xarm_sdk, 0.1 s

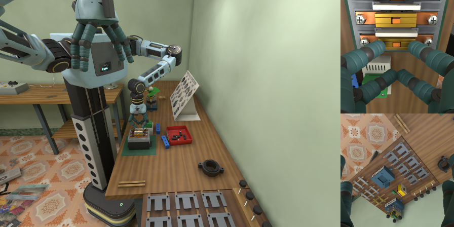R 400 -299 507, 0 0 -100, 18 98 0, 112, tips 19 -66 131, 19 66 131, -19 66 132, -19 -66 131. L 267 -4 107, 0 -1 -100, -87 -49 0, 24, tips 19 19 130, 19 -21 131, -19 -7 127, -19 7 127. Base. Camera 721 -604 582, -36 80 -48, 91 42 3
right.set_servo_cartesian([400.3, -299.2, 506.6, 179.9, 0.0, 169.5])
right.set_gripper_position(850)
right.move_thumb(18.7, -65.8, 131.1)
right.move_index(18.6, 66.0, 131.3)
right.move_middle(-18.6, 66.0, 131.6)
right.move_ring(-18.6, -66.1, 131.5)
left.set_servo_cartesian([266.6, -4.2, 106.8, 179.8, -0.6, -60.8])
left.set_gripper_position(184)
left.move_thumb(18.5, 19.5, 130.3)
left.move_index(18.6, -20.9, 130.5)
left.move_middle(-18.6, -6.8, 126.7)
left.move_ring(-18.6, 6.7, 126.8)
base.move(0.0, 0.0, 0.0)

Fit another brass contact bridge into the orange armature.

right.set_servo_cartesian([400.2, -299.3, 506.6, 180.0, 0.1, 169.5])
right.move_thumb(18.7, -65.8, 131.6)
right.move_ring(-18.6, -65.5, 131.3)
left.set_servo_cartesian([266.6, -4.3, 107.0, 179.8, -0.6, -60.8])
left.set_gripper_position(170)
left.move_thumb(18.5, 23.0, 129.8)
left.move_index(18.6, -21.4, 129.5)
left.move_middle(-18.6, -20.8, 129.7)
left.move_ring(-18.6, 20.8, 129.8)
